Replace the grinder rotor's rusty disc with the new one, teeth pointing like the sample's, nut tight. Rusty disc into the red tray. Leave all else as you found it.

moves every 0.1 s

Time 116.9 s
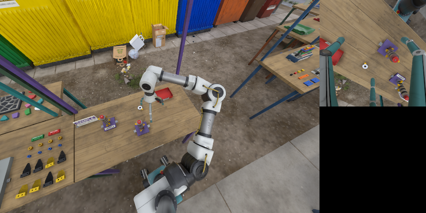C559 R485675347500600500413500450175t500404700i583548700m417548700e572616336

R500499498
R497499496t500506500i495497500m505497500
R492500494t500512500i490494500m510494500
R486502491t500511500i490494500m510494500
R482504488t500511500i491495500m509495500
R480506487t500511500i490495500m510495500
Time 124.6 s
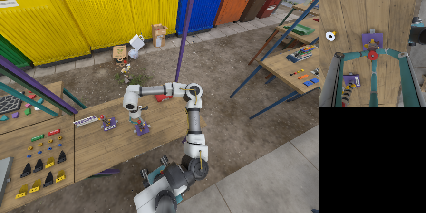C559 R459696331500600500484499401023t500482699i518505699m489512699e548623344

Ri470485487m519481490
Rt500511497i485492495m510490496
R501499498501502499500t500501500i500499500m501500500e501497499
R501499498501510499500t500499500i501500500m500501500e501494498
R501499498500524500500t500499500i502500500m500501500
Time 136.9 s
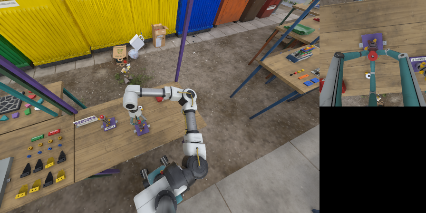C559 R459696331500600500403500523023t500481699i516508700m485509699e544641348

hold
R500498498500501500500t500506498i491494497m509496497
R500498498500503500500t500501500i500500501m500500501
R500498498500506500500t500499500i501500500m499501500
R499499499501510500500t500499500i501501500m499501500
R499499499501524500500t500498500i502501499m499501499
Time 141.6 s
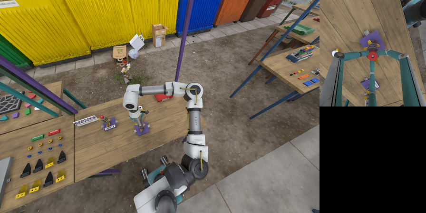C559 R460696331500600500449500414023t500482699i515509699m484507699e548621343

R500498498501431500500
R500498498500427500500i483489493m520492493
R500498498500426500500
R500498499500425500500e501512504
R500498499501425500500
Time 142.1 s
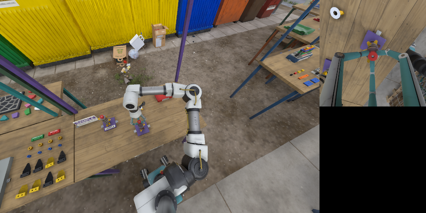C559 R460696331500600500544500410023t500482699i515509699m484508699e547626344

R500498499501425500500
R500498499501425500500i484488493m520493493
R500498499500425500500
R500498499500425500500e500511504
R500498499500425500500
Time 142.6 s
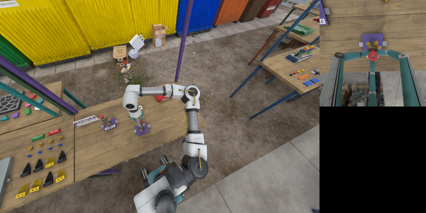C559 R460696331500600500600500494023t500482699i516509699m484508699e547631346

R500498499500425500500
R500498499500425500500e499508502
R500498499500425500500
R499498499500425500500
R499498499500425500500
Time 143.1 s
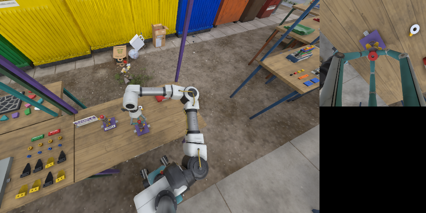C559 R460696331500600500555500583023t500482699i516509699m484508699e546634347

R499498499500425500500m520494493
R499498499500424501500e502510502
R499498498500424501500
R499498498500425500500
R499498498500425500500e499506501
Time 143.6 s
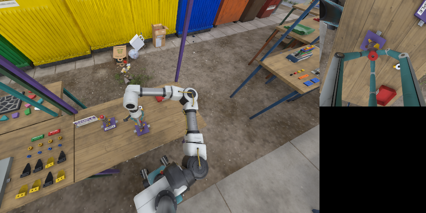C559 R460696331500600500455500589023t500482699i516509699m485509699e545639348

R499498498500428500500
R499498498500433500500i482490493
R499498498500448500500
R499498498500468500500
hold
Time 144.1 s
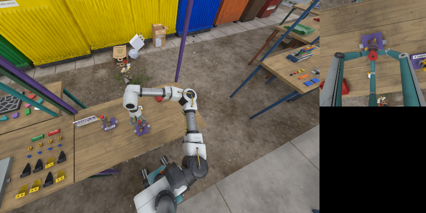C559 R460696331500600500404500526023t500482699i516509699m485509699e545641348

hold
hold
hold
R500498498501501500500t500509497i487492495m515494495
R500498498501503500500t500503499i495497499m505498499
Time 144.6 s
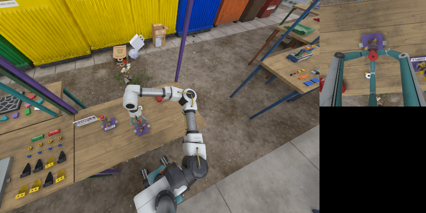C559 R460696331500600500403500523024t500482699i516509699m485509699e545641348

R499498498500506500500t500499500i501500500m499500500
R499499498500511500500t500499500i501501500m499501500
R499499498500524500500t500498500i501501500m499501500
R500499498500538500500t500498500i502501500m499501500
R500499498500553500500t500497500i502502500m498501500e503495499
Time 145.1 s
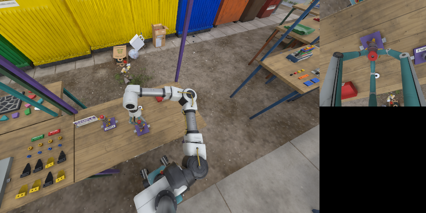C559 R459695331500600500414500551030t500479699i519510700m482511700e545640348

R500499499500564500500
R500499499500570500500i501501500m497501500
R500499499500573500500e503491498
R500499498500573500500t500499501i501500500
R500499498500573500500
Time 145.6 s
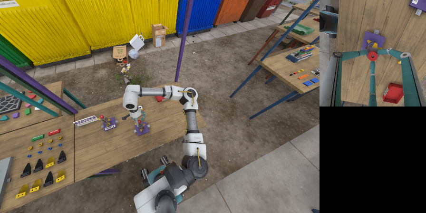C559 R459696331500600500494500600035t500476700i521512700m479512700e545637348

R500499498500573500500
R499499499500574500500e503491498
R499499499500574500500
R500498499500574500500
R500499498500573500500
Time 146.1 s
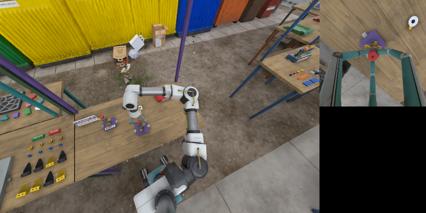C559 R459696332500600500582500557035t500476700i521512700m479512700e546634347

R500499499500573500500
R499499499500573500500
R499498499501574500500
R500499498501574500500e504486496
R500499498500574500500
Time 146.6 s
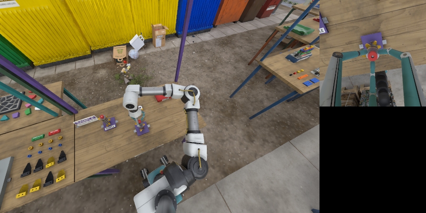C559 R459696331500600500591500459035t500476700i521512700m479512700e547631346

R500499498500573500500
R499498499500573500500
R499498499500573500500e501488496
R499499499500574500500
R499499498500574500500
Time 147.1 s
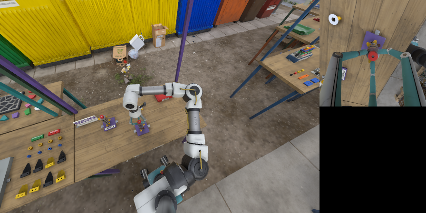C559 R460696331500600500511500401036t500476700i521512700m479512700e547625344

R500499498500573500500
R500499499500568500500e504489496
R500499498500559500500
R500499498500541500500
hold
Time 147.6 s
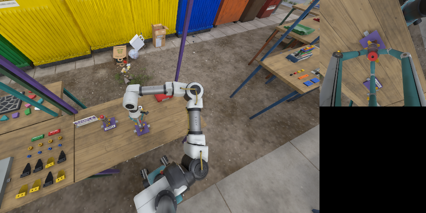C559 R460696331500600500435500424035t500476700i521512700m479512700e548620342

hold
hold
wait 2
R500498499500499500500t500506500i495498500m505497500
R500499499500497500500
R500499499500496500500t500506500i495497500m505497500
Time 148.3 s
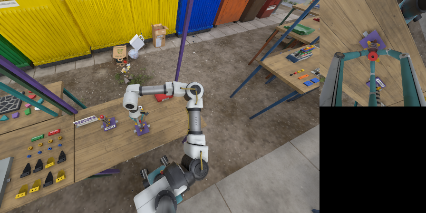C559 R460695331500600500433500426027t500481700i518510700m482510700e548620342

R499499499500495500500t500506500i500499500m501500500
R499499499500494500500t500505498i495497498m506497498
R499499498500490500500t500509496i488493495m513493495
R499499498500477500500t500514495i481489493m519489493
R499499498500462500500t500514495i482489493
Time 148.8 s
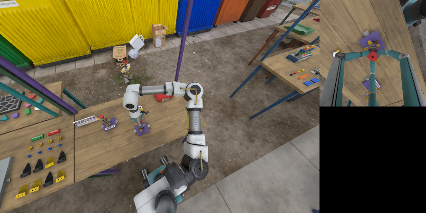C559 R460696331500600500443500418024t500483699i516510699m484509699e548621343

R499498498500447500500e501508503
R499498498500437500500m519491493
R499498498501430500500
R499498498501428500500
R499498498500427500500
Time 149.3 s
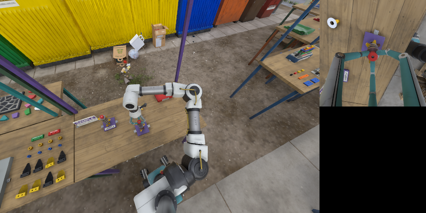C559 R459696331500600500524500403023t500483699i516509699m484509699e547625344

R499498498500427500500
R499498498500426500500e501513504
R500498498500426500500
R500498498500426500500
R500498498500427500500e501510503
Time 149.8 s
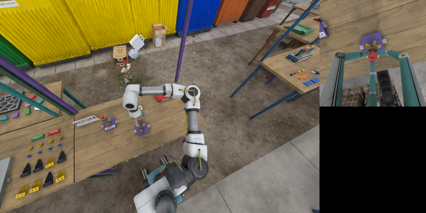C559 R459695331500600500596500471023t500483699i516509699m484509699e546630345

R500498498500427500500
R500498498501427500500
R500498498500426500500
R500498498500426500500e500509502
R500498498500427500500
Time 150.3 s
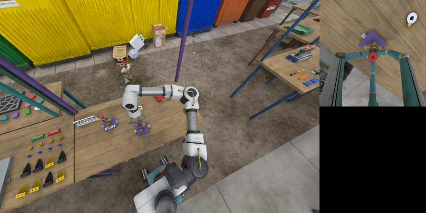C559 R459696331500600500574500567023t500483699i516509699m484509699e546634347

R500498498500427500500
R500498499500427500500t500513496i483491494
R500498499500426500500
R500498499500426500500e502509502
R500498499500427500500
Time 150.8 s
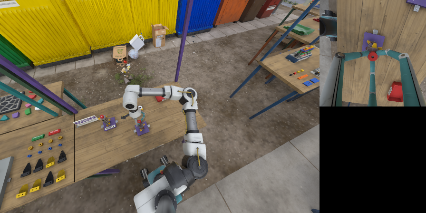C559 R459696331500600500481500598023t500483699i516509699m484509699e545638348

R500498499500427500500
R500498499500428500500
R500498499500432500500e501506501
R499498500500440500500
R499498500500459500500
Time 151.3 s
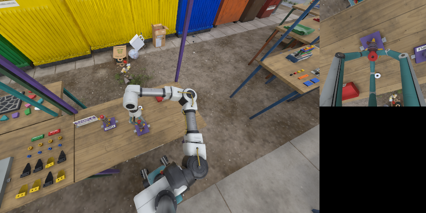C559 R460695331500600500408500540023t500483699i516509699m484509699e545640348

hold
hold
hold
hold
hold
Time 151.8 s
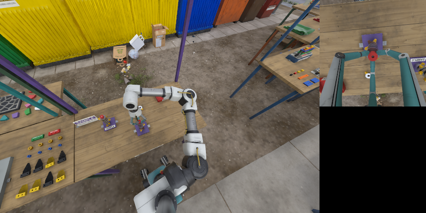C559 R460695331500600500402500521023t500483699i516509699m484509699e545641348

Rt500507498i491496497m510496497
R499498499500503500500t500501500i499500500m500500501
R499498499500506500500t500499500i501500500m499500500
R499499499500512500500t500499500i501500500m499501500
R499499499501524500500t500498499i501501499m498501499
